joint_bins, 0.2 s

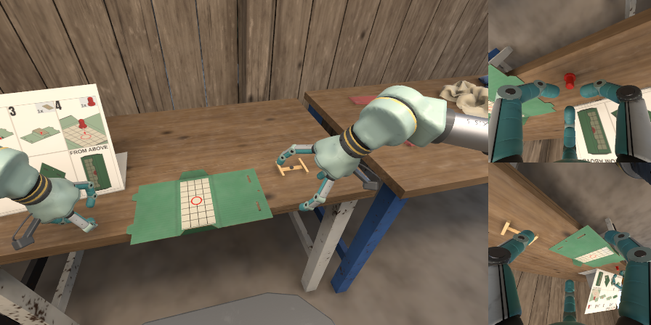R joints 96 68 -90 124 -113 75 112, 470 -245 119, 35 35 -87, -31 92 25, 119, tips 0 -68 147, 58 34 146, -58 34 146. L joints 71 55 -69 106 -136 96 116, 545 277 39, 31 -14 -94, -7 98 -17, 35, tips 0 26 133, 22 -12 132, -22 -13 133. Torso joints 248. Base. Camera 108 -19 513, 75 -17 -64, -22 -97 0

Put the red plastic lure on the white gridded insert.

128 128 128 128 128 128 128 215 128 128 128 128 128 128 128 128 128 123 128 128 127 126 123 129 63 128 128 128 128 128 128 128 128 128 128 128 128 128
